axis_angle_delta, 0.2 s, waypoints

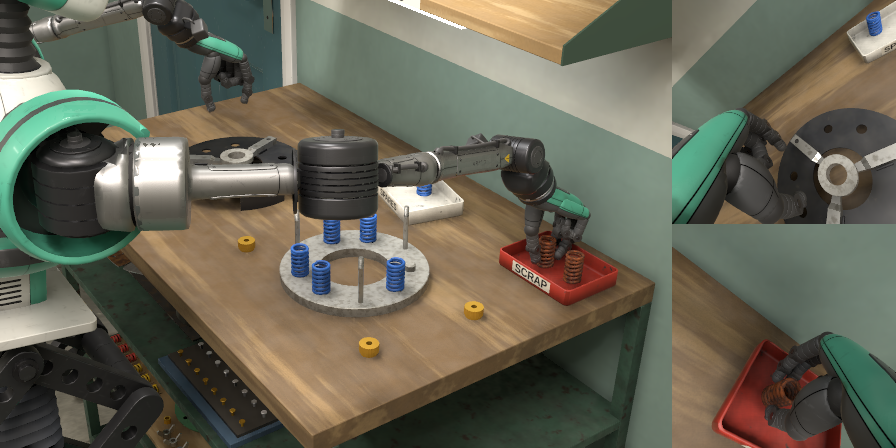R 739 -288 28, -1 -1 -100, 100 0 -1, 24, tips 15 24 125, 24 63 125, 7 63 127, -10 43 56, -22 42 51. L 487 274 146, 1 0 -100, -100 -1 -1, 33, tips 15 -13 124, 15 -80 125, 6 -44 75, -10 -40 67, -22 -39 60. Base. Camera -251 -1190 796, 48 73 -48, 83 -55 0

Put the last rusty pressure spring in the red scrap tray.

right position: 0.0 0.0 1.4; gripper: 3.1; thumb: 0.0 -0.5 0.0; index: 0.0 0.6 0.0; middle: 0.0 0.7 0.0; ring: 0.0 0.0 0.1; little: 0.0 0.0 0.0
left position: 0.0 0.0 0.0; gripper: 3.4; thumb: 0.0 0.1 0.0; index: 0.0 0.0 0.0; middle: 0.1 0.0 0.0; ring: 0.0 0.0 -0.1; little: 0.0 0.0 0.0
base: 0.0 0.0 0.0
